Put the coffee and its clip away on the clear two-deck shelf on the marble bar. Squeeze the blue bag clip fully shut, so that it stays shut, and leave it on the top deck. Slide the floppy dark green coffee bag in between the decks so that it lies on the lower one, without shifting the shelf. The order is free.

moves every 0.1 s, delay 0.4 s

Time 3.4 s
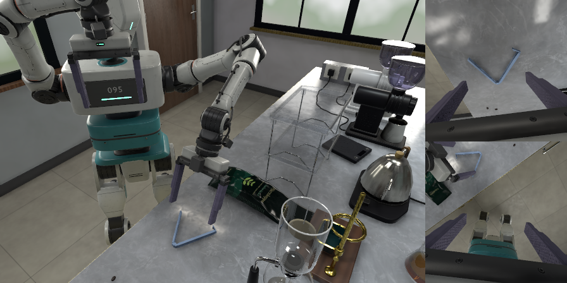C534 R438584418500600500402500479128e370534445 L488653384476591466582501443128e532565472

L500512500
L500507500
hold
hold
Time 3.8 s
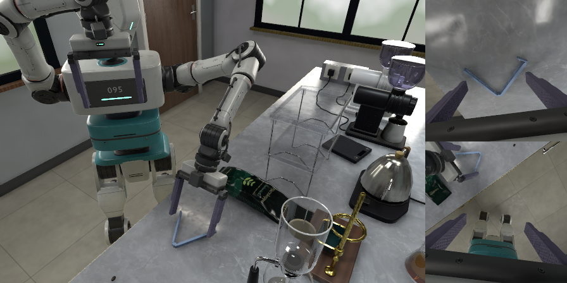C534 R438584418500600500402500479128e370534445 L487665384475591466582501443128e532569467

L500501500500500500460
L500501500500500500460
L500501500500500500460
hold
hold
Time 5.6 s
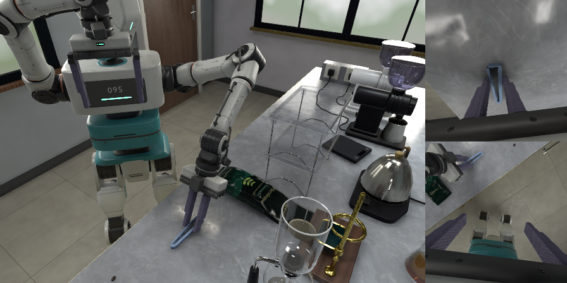C534 R438584418500600500402500479128e370534445 L487668384475590465582500443018e532570467

L500492500
L500481500e499491506
L502468501e500486511
L504459503
L510454506
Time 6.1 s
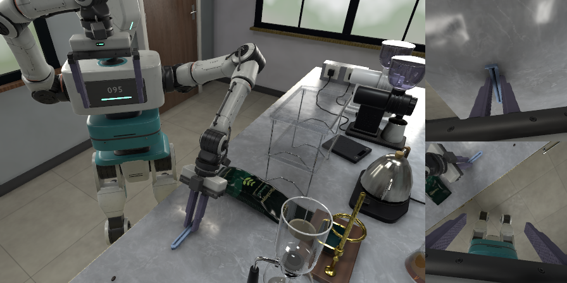C534 R438584418500600500402500479128e370534445 L487668384475591465582500443017e532570467

L516454510
L521455513500499500500
L524457514
L525458515501499500500
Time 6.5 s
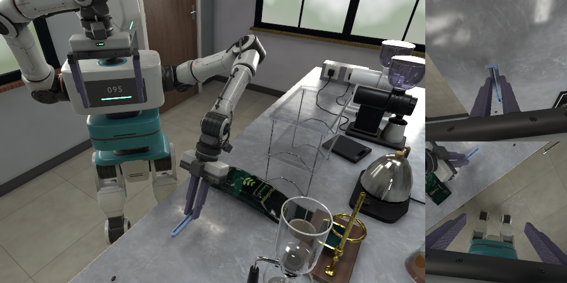C534 R438584418500600500402500479128e370534445 L489653384476590465582500443017e532565472

L526459515501499500500
L526459515
L525459516500499500500
L526459516
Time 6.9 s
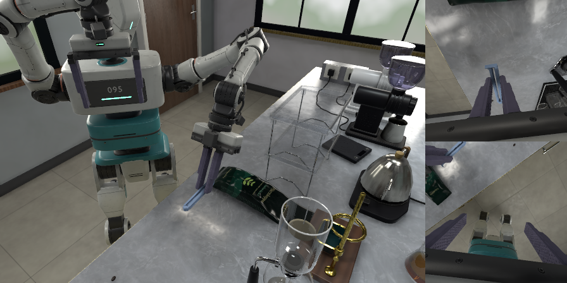C534 R438584418500600500402500479128e370534445 L498633390476590464583500444017e536562484

L527460516501499499500
L528461517501499499500
L529464519
L532469522500498500500
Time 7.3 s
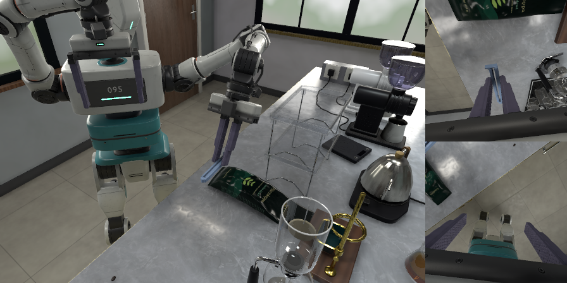C534 R438584418500600500402500479128e370534445 L508617396476590464584500445017e539561494

L535474525
L538481528
L539488530
L539495532501499499500
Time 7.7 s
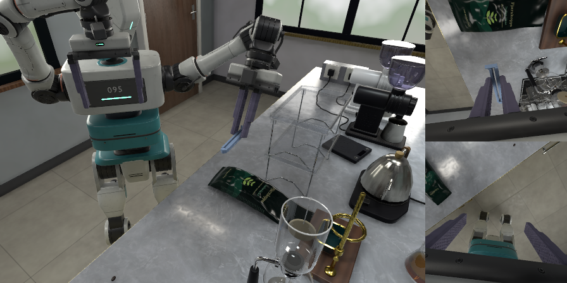C534 R438584418500600500402500479128e370534445 L522598405477590464584500446017e539560500

L539500533
L540502533
L540503532501499500500
L540504532
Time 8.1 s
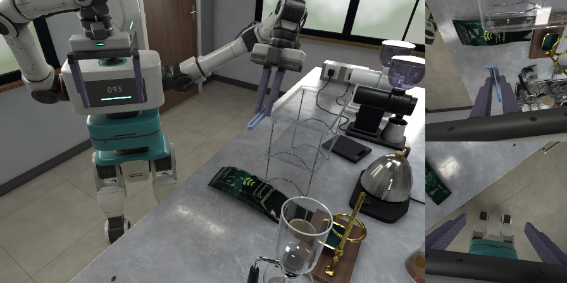C534 R438584418500600500402500479128e370534445 L539590418477590463585500448017e542564507

L540504533
L540503533501499499500
L539504533
L536508529
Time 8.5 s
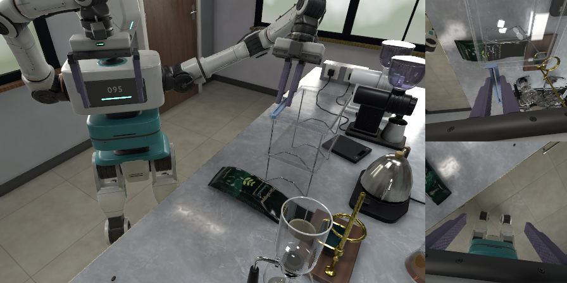C534 R438584418500600500402500479128e370534445 L554591430477590463586500448017e545570514

L530514524
L519521514500499499500
L507524505
L501520500
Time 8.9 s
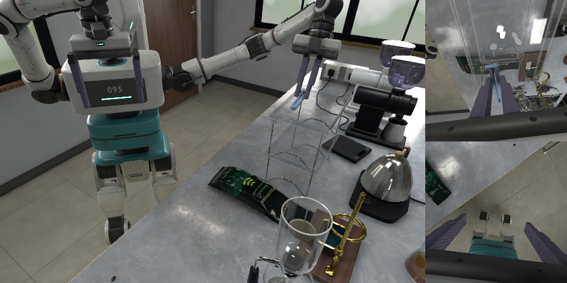C534 R438584418500600500402500479128e370534445 L573592446477590463586501449017e546574517

L500513499
L500506499
L500503500
L500503500501500500500
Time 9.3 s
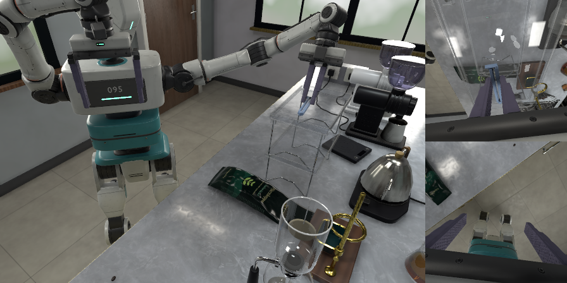C534 R438584418500600500402500479128e370534445 L579601452478590463587500450017e548581519

hold
L500500500500500500500
hold
hold
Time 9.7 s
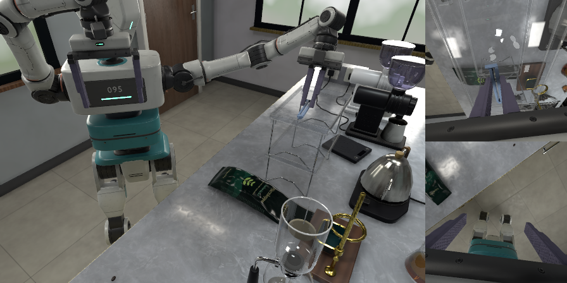C534 R438584418500600500402500479128e370534445 L579603452479590463587500450017e548584520

hold
L500500500500500500528
hold
hold
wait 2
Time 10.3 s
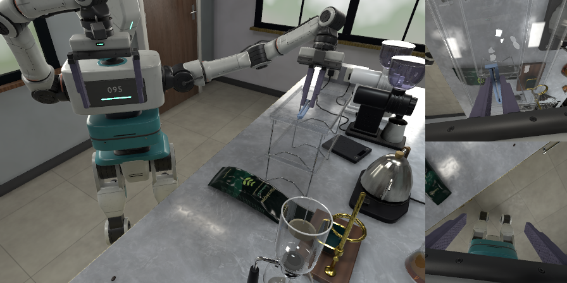C534 R438584418500600500402500479128e370534445 L579603452479590463587500450017e548584520

hold
hold
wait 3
L499494497
L497485494501501500507
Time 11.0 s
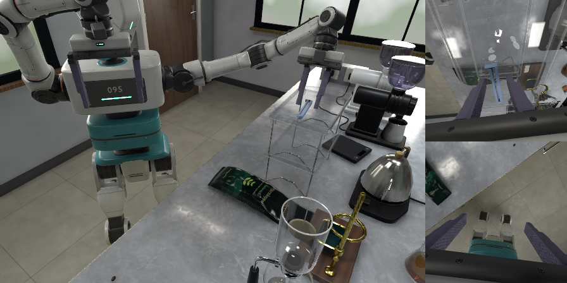C534 R438584418500600500402500479128e370534445 L579603452479590463587500450045e548584520

L493473491502503498500
L488466489503505496528
L482472489507511493500e485462482
L479483491511516489522e483463483
L479491493512518487500e483468488
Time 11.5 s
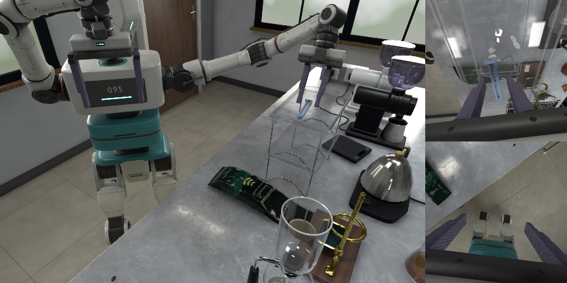C534 R438584418500600500402500479128e370534445 L579600450478591463586500449045e547580519

L479495495511519488518e483472491
L481497495511519487500e481473493
L481497494510519486511e482476494
L480495493509518486500
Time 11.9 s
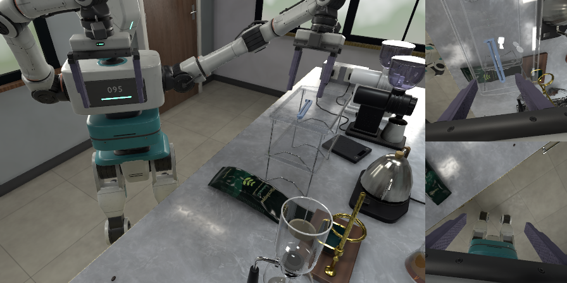C534 R438584418500600500402500479128e370534445 L573589446482595473579498439083e541563511

L481495493508518486505
L482495493507519485500
L482495492506519484500
L482494491504518483500
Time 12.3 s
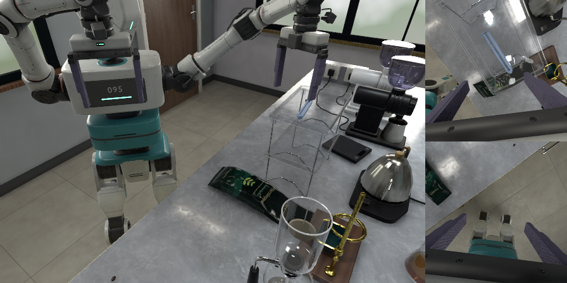C534 R438584418500600500402500479128e370534445 L563587443500600496554496416123e533551508

L482494490503518483500
L482494489502519484500
L482493488501519484500
L481493488499518483500
